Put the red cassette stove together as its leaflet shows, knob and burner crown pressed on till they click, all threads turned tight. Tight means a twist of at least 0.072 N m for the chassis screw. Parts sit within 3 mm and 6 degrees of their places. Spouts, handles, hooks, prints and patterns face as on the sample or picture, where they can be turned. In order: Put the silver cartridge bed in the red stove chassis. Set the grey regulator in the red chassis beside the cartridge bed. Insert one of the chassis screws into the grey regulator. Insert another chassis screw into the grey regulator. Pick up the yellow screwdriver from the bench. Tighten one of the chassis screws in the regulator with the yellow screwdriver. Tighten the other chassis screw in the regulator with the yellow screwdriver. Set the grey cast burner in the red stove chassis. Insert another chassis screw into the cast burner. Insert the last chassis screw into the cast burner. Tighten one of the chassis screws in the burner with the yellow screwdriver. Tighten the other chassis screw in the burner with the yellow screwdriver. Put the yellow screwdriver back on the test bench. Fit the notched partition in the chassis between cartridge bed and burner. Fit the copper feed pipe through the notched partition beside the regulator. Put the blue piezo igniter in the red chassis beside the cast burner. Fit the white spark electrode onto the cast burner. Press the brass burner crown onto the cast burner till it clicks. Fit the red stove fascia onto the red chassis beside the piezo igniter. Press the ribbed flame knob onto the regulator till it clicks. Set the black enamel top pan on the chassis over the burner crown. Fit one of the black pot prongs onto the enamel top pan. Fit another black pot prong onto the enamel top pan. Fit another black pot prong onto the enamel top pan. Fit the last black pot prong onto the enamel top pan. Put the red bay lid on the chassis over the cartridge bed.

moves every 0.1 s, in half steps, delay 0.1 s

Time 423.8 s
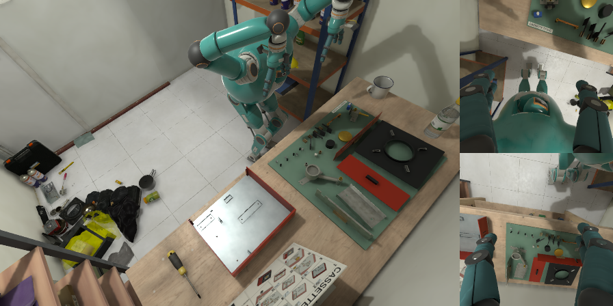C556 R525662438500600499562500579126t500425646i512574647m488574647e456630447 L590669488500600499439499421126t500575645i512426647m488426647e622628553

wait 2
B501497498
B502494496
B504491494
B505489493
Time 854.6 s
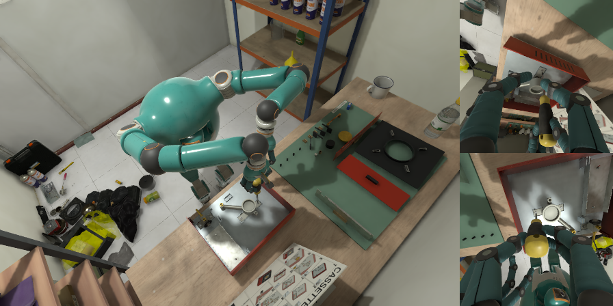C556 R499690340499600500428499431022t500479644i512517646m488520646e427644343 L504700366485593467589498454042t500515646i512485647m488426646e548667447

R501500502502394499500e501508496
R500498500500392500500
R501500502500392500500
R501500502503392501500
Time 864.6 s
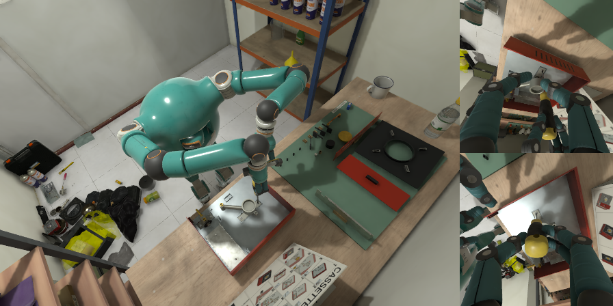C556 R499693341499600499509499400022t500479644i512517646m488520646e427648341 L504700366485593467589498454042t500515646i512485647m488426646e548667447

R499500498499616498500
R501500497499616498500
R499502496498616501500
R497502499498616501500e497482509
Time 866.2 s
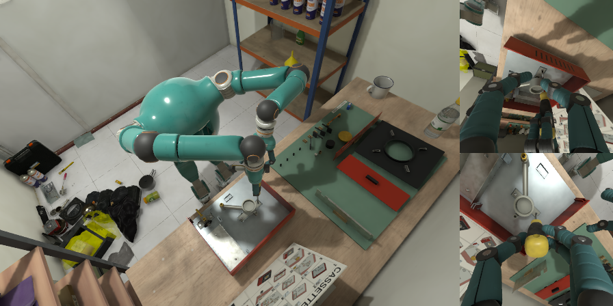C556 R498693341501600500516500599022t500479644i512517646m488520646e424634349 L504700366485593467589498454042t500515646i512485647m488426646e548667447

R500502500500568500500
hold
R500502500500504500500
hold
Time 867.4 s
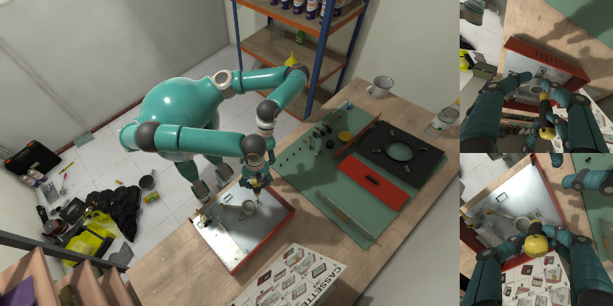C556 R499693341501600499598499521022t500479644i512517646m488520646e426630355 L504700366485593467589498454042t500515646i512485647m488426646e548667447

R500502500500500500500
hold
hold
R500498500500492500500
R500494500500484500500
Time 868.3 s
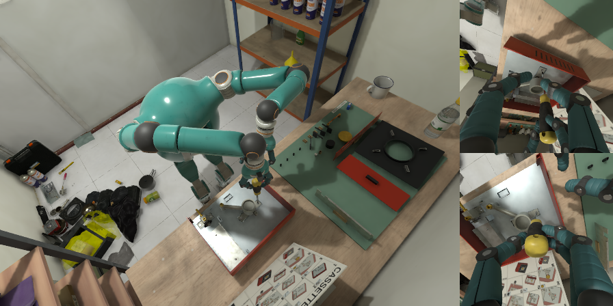C556 R498690341501600499592499540022t500479644i512517646m488520646e425631354 L504700366485593467589498454042t500515646i512485647m488426646e548667447

R499498498503396501500
R497498497502394499500
R499498498502394499500
R499500498501392502500
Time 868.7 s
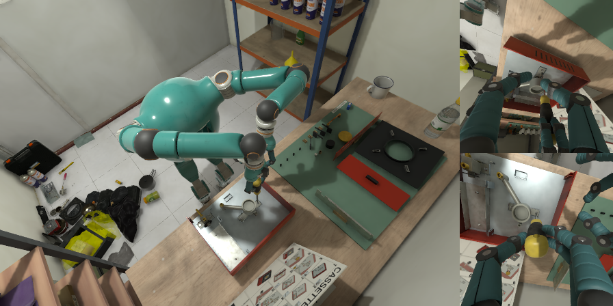C556 R498690341501600501538499593022t500479644i512517646m488520646e424635349 L504700366485593467589498454042t500515646i512485647m488426646e548667447

R502500499501392502500
R502500499502392499500e503514489
R501500497502392499500
R499500498503392501500
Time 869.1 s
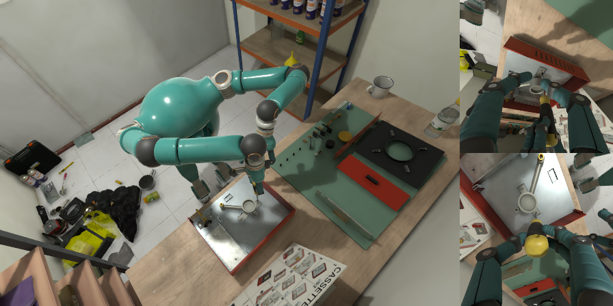C556 R498690340501600501468499595022t500479644i512517646m488520646e425637347 L504701366485593467589498454042t500515646i512485647m488426646e548667447

R502500499503392501500
R503500501502394499500
R503500501500392500500
R502500499500392500500e508510498
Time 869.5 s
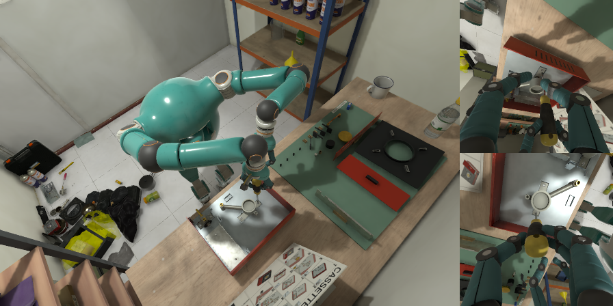C556 R499690340500600501405499532022t500479644i512517646m488520646e426642344 L504700366485593467589498454042t500515646i512485647m488426646e548667447

R503500501503392501500
R501498502503392501500
R501500502502394499500
R502500499502394499500
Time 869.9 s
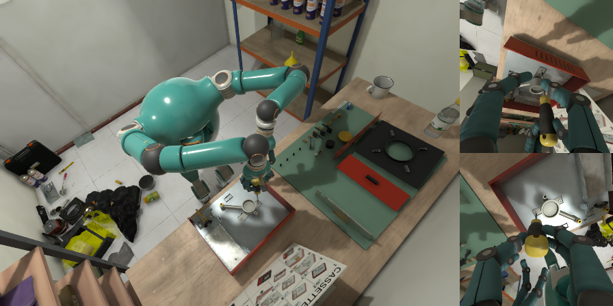C556 R499690340499600501412499453022t500479644i512517646m488520646e427645343 L504700366485593467589498454042t500515646i512485647m488426646e548667447

R502500499500392500500
R501500502500392500500
R499500503502392499500e498504494
R501498502503392501500
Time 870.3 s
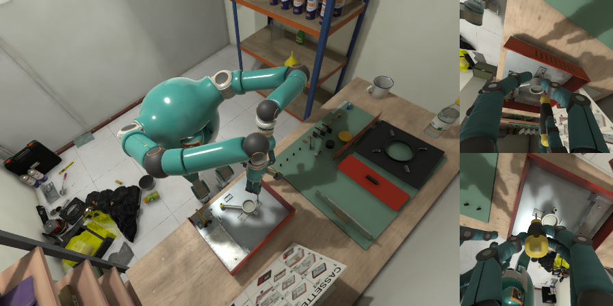C556 R499690340499600499474499404022t500479644i512517646m488520646e428647342 L504700366485593467589498454042t500515646i512485647m488426646e548667447

R501498502503392501500
R499502503502400499500
R498500501500438500500
R500498500
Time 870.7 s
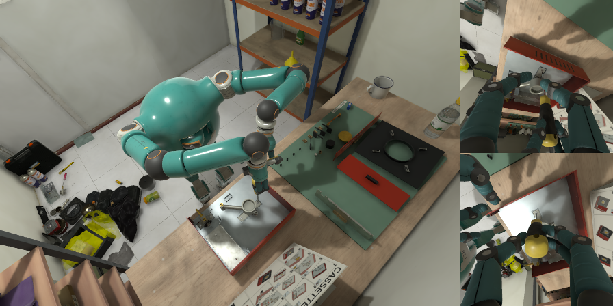C556 R499690341499600499547499412022t500479644i512517646m488520646e428649341 L504701366485593467589498454042t500515646i512485647m488426646e548667447

hold
R501500502500500500500
hold
hold
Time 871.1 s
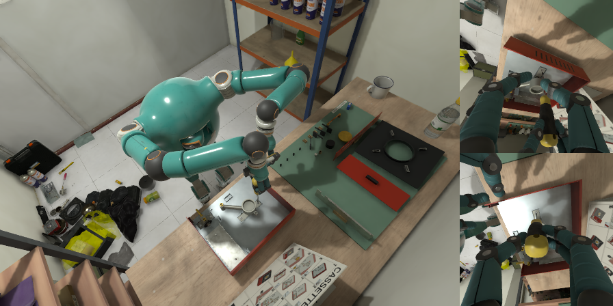C556 R499690341499600499550499413022t500479644i512517646m488520646e428649341 L504700366485593467589498454042t500515646i512485647m488426646e548667447

hold
R499500498502500499500
R499502496
R497508499501500497500
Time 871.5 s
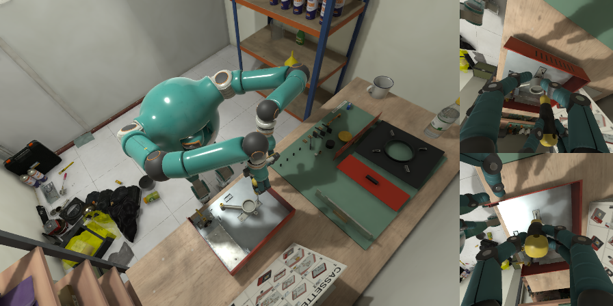C556 R499690340499600499550500413022t500479644i512517646m488520646e428649340 L504700366485593467589498454042t500515646i512485647m488426646e548667447

R498512501
R500512500500506500500
R500508500500514500500
R500504500500526500500
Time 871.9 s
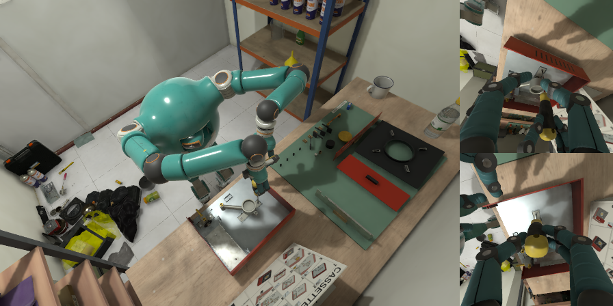C556 R499692341500600500546500411022t500479644i512517646m488520646e427650339 L504700366485593467589498454042t500515646i512485647m488426646e548667447

R500502500500540500500
R500502500500566500500
R500502500500592500500e497488505
R500502500498604501500
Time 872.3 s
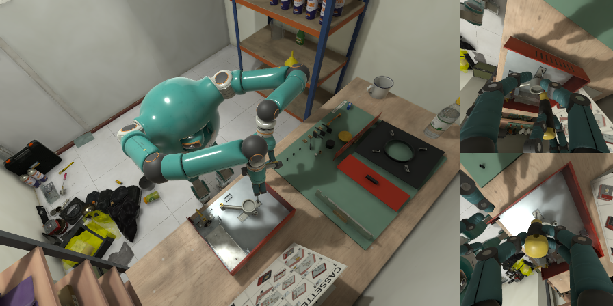C556 R499693340500600500509500400022t500479644i512517646m488520646e426650339 L504700366485593467589498454042t500515646i512485647m488426646e548667447

R500502500498606501500
R500502500500606500500
R500502500499608498500e496484506
R498502501497608499500
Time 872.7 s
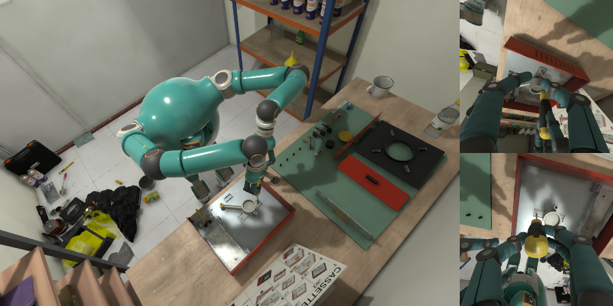C556 R499693341500600500427500432022t500479644i512517646m488520646e426646341 L504700366485593467589498454042t500515646i512485647m488426646e548667447

R498502501498606501500
R500502500500606500500
R502502499500606500500
R500502500498606501500e498482513
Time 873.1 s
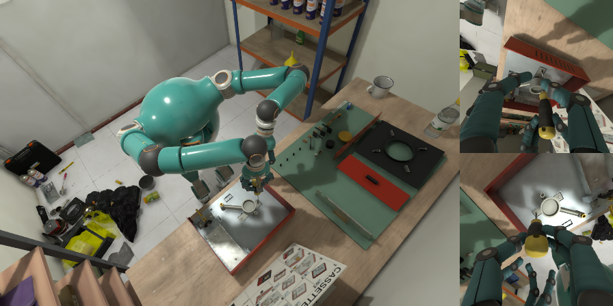C556 R499693341500600500400500506022t500479644i512517646m488520646e426643343 L504700366485593467589498454042t500515646i512485647m488426646e548667447

R500502500498606501500
R500502500497606499500
R500502500497608499500
R500502500500608500500
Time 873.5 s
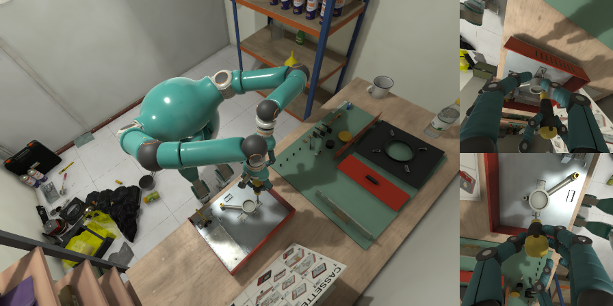C556 R499693341500600500435500576022t500479644i512517646m488520646e425639345 L504700366485593467589498454042t500515646i512485647m488426646e548667447

R501502502500606500500
R500502500498606501500
R500502500498608501500e502482518
R500502500499608498500
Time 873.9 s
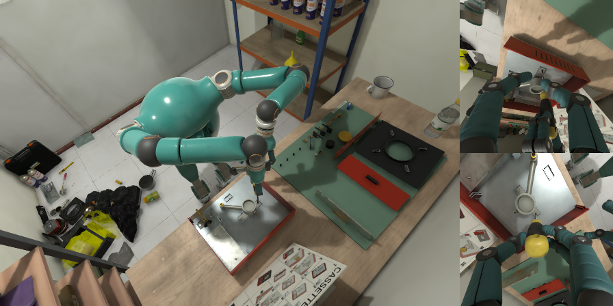C556 R499693341500600500509500600022t500479644i512516646m488520646e426636348 L504700366485593467589498454042t500515646i512485647m488426646e548667447

R500502500499600498500
R500502500500564500500
R502502499
hold
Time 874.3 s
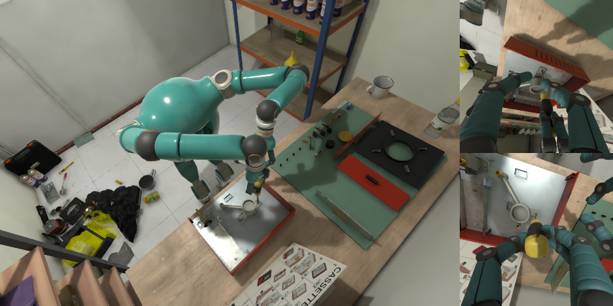C556 R499693341500600500554500584022t500479644i512516646m488520646e426634350 L504700366485593467589498454042t500515646i512485647m488426646e548667447

R500502500500502500500
hold
hold
R501502497500544500500
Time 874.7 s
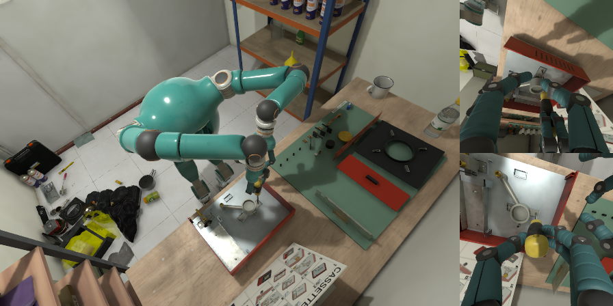C556 R499693341500600500554500584022t500479644i512516646m488520646e426634350 L504700366485593467589498454042t500515646i512485647m488426646e548667447

R501502497498588501500
R500502500498604501500
R500502500497600499500e503484522
R499502498499564498500
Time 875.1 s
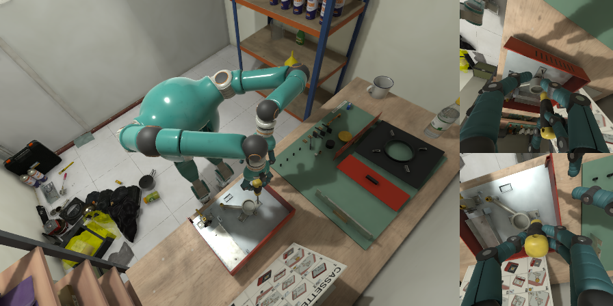C556 R499693341500600500595500531022t500479644i512516646m488520646e426632354 L504700366485593467589498454042t500515646i512485647m488426646e548667447

R499502498500526500500
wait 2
R500502500
hold
R500502500500500500500
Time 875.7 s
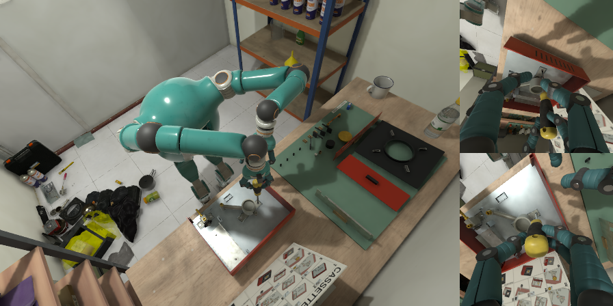C556 R499693341500600500598500522022t500479644i512516646m488520646e426631355 L504700366485593467589498454042t500515646i512485647m488426646e548667447

R500502500500482500500
R499500498500468500500
R499500498501476502500
R500498500
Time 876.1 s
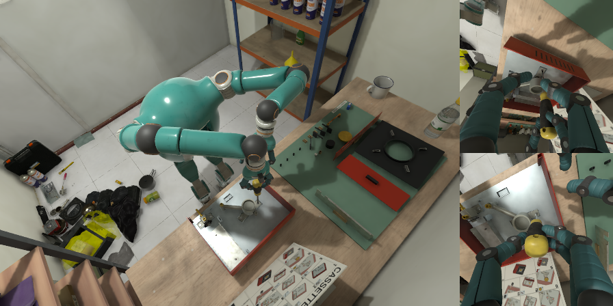C556 R499693341500600500593500537022t500479644i512517646m488520646e426632354 L504700366485593467589498454042t500515646i512485647m488426646e548667447

R501496502
R501494502
R500494500
hold
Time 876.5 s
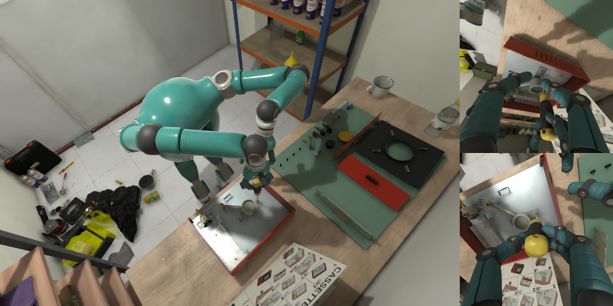C556 R499692341500600500592500538022t500479644i512517646m488520646e427632354 L504700366485593467589498454042t500515646i512485647m488426646e548667447

hold
hold
R500492500
R500486500
R500488500
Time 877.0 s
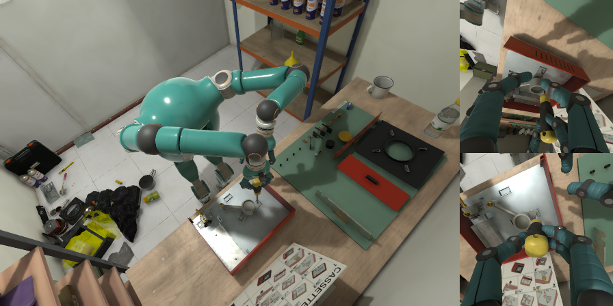C556 R499690341500600500592500538022t500479644i512517646m488520646e427632354 L504700366485593467589498454042t500515646i512485647m488426646e548667447

hold
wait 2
R500498500
R500494500
R501486502
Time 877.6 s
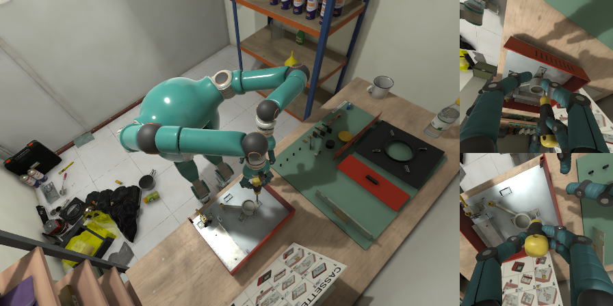C556 R499689341500600500592500538022t500479644i512517646m488520646e427632354 L504700366485593467589498454042t500515646i512485647m488426646e548667447

R501476502
R500448500
R499424498
R499442498500494500500
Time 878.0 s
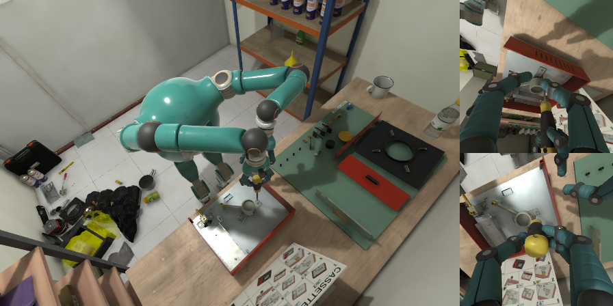C556 R499681341500600500592500538022t500479644i512517646m488520646e428631357 L504700366485593467589498454042t500515646i512485647m488426646e548667447

R499476498500482500500
R496490495500462500500
R494492494500442500500
R491496492503426501500
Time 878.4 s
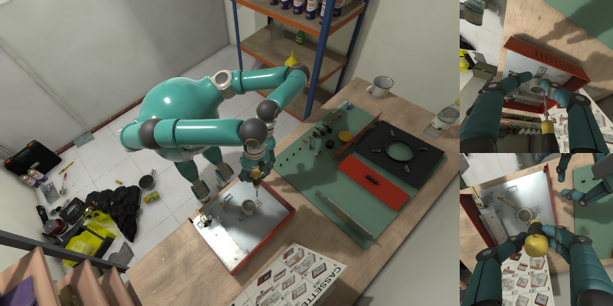C556 R498674340500600500582500557022t500479644i512517646m488520646e427631357 L504700366485593467589498454042t500515646i512485647m488426646e548667447

R489498491503418501500
R488500489502414499500
R491500490500414500500
R491500490500414500500e490500489
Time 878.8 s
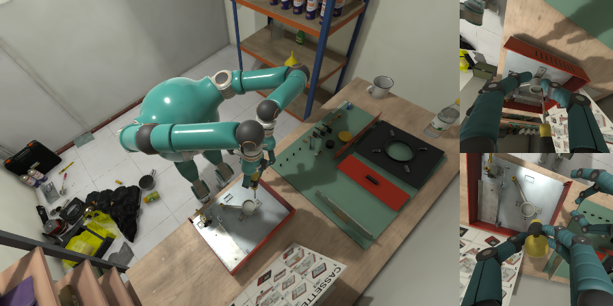C556 R496674338500600500534500594022t500479644i512517646m488520646e425632352 L504700366485593467589498454042t500515646i512485647m488426646e548667447

R491498492502414499500
R489498493502414499500
R489500491501414502500
R490500489501412502500
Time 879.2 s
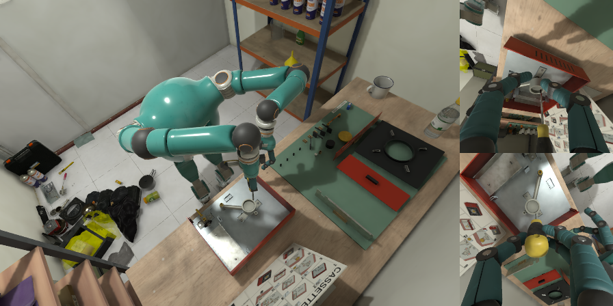C556 R494674336501600500470500595022t500479644i512517646m488520646e423633349 L504700366485593467589498454042t500515646i512485647m488426646e548667447

R491500490502412499500
R489500491502414499500
R489500491503414501500
R491498490503414501500
